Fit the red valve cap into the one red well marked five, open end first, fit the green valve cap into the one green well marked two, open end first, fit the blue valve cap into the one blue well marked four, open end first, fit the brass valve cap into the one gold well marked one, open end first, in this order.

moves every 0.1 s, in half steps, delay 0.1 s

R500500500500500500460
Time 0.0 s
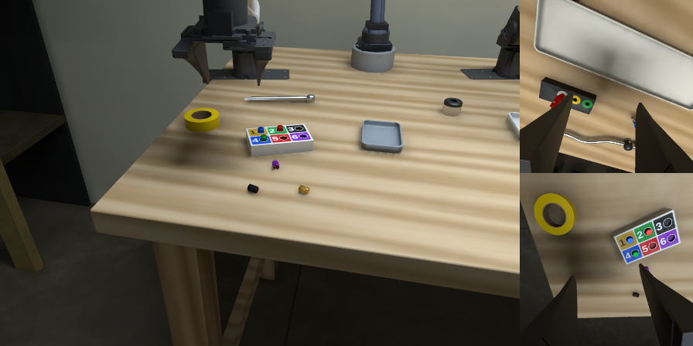C533 R488555403501600504600499498075 L636556398500600502600500497075

R510504501500492500460
R530508502497480499460
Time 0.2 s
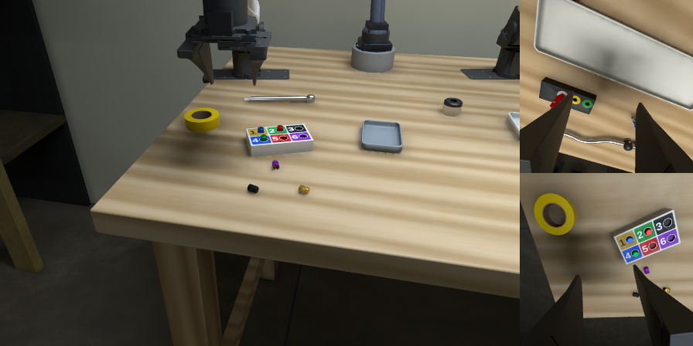C533 R488555403501600504600499499041 L636556398500600502600500497075

R543514503497468499480
R547516505496462501500
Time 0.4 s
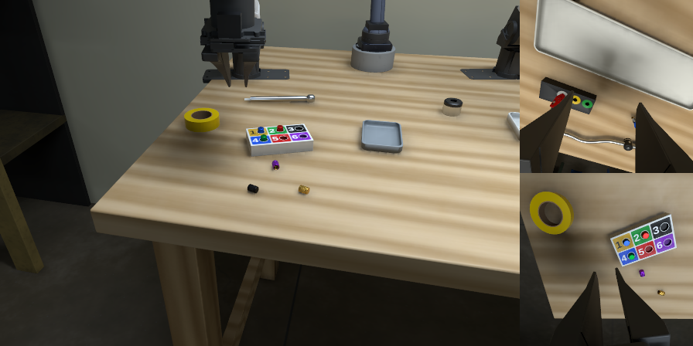C533 R492557404501600503600499509021 L636556398500600502600500497075

R543518503496460501500
R540516502496460501500
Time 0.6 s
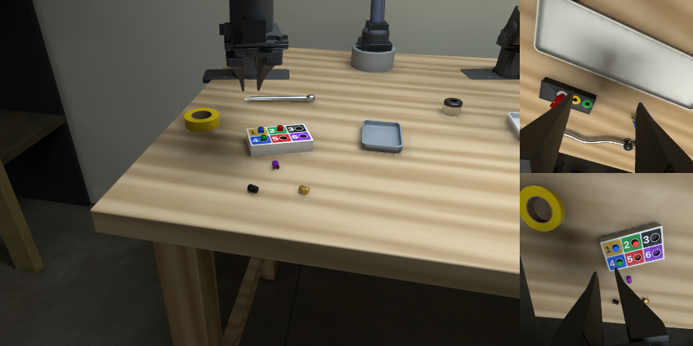C533 R496559404500600502598499521021 L636556398500600502600500497075

R540520502496458501500
R539524505497458499500
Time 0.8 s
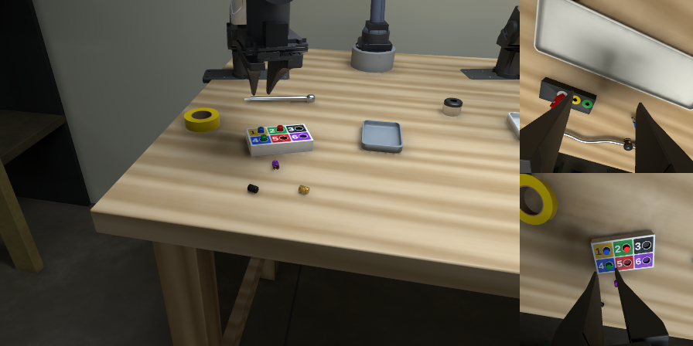C533 R500560404500600501594500534021 L636556398500600502600500497075

R534528504497462499500
R523532502497468499500
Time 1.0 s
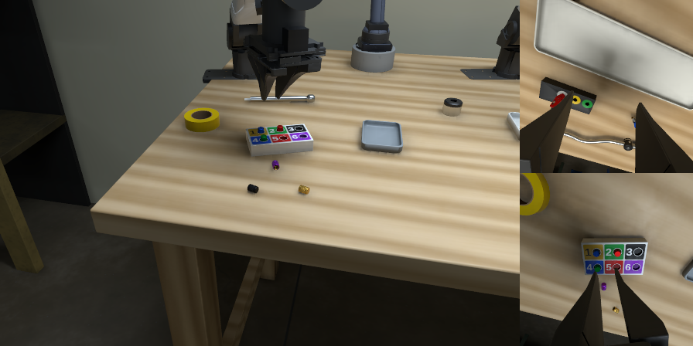C533 R503563404500600501589500546021 L636556398500600502600500497075

R512526499498478501500
hold
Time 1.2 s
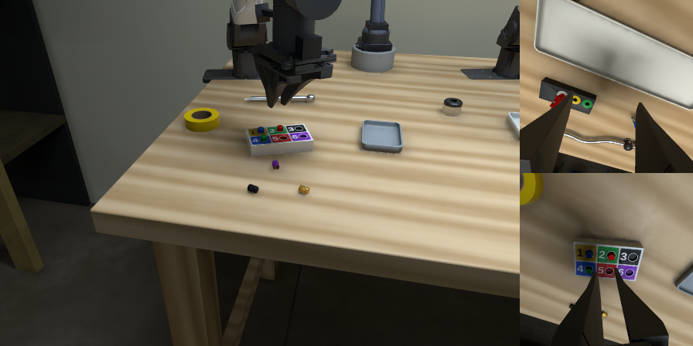C533 R505566405500600500585500553021 L636556398500600502600500497075

hold
hold
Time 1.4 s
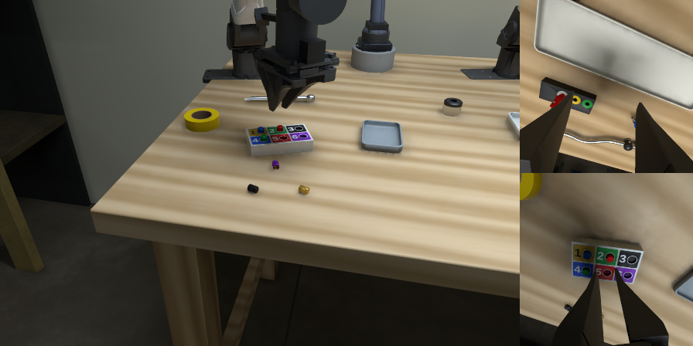C533 R505566404500600500584500554021 L636556398500600502600500497075

R504512502502498499500
R505524504503496498500
R506534506506494498500
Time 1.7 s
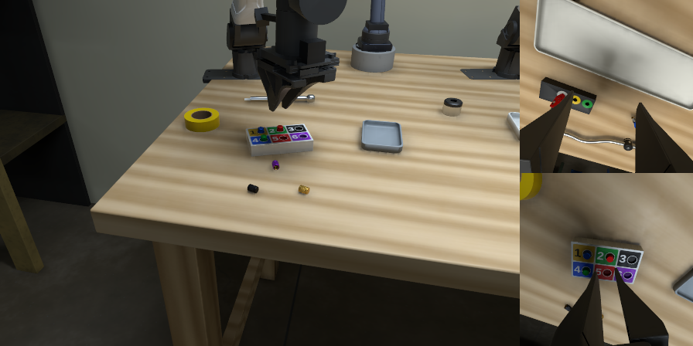C533 R505567405500600500584500554021 L636556398500600502600500497075

R506538506506492498500
R505538504506492498500
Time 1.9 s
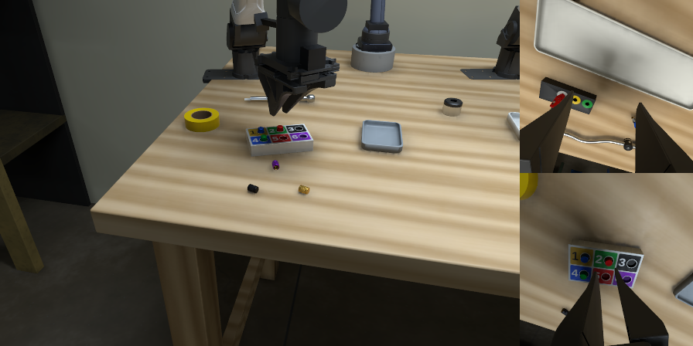C533 R505570405501600502583498556021 L636556398500600502600500497075

R502534503504494499500
R502526503504496499500
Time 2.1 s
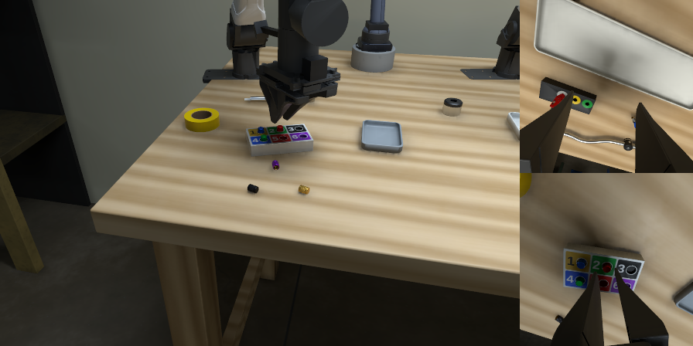C533 R506573405501600504582497557021 L636556398500600502600500497075

R504520502
R503512501
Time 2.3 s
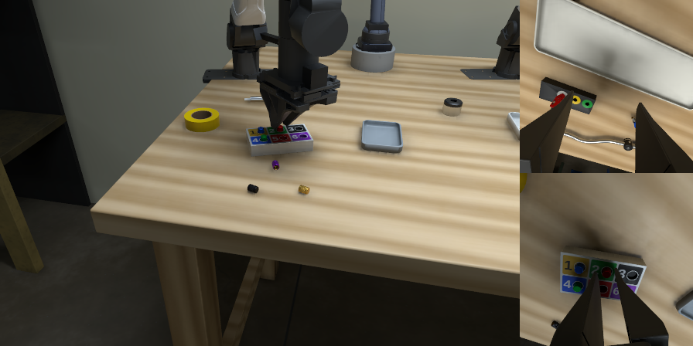C533 R506575405501600504581496558021 L636556398500600502600500497075

R501508502
hold
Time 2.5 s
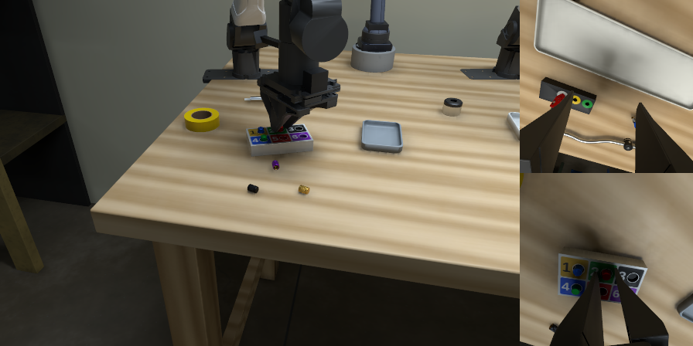C533 R506576405501600504581496558020 L636556398500600502600500497075

hold
R502506503502498499487
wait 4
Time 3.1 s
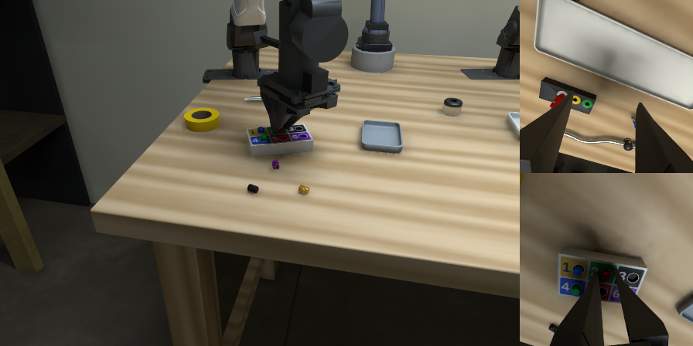C533 R506576405501600504581496558020 L636556398500600502600500497075

hold
R503500501
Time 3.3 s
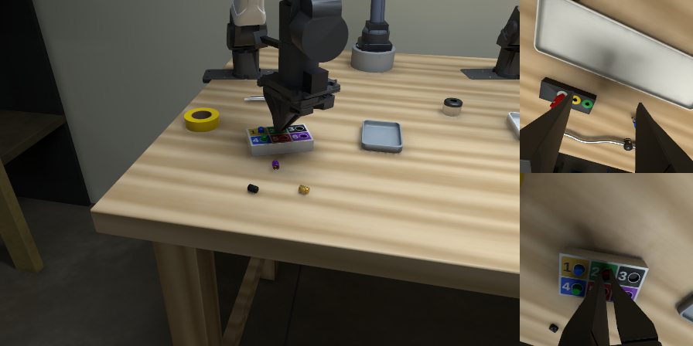C533 R506576405501600504581497558009 L636556398500600502600500497075

R502486499499500498500
R505478497
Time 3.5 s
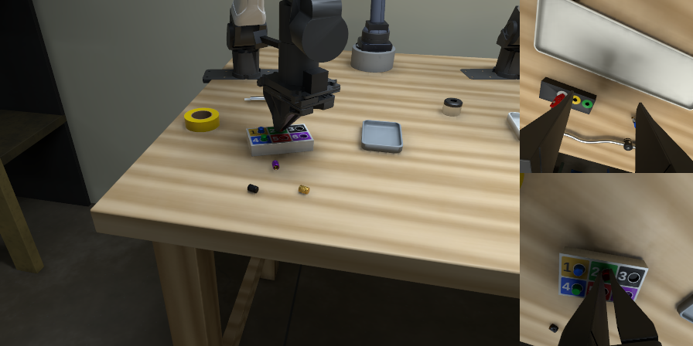C533 R505575405501600505581496558009 L636556398500600502600500497075

R506478494
R501482487499500498500
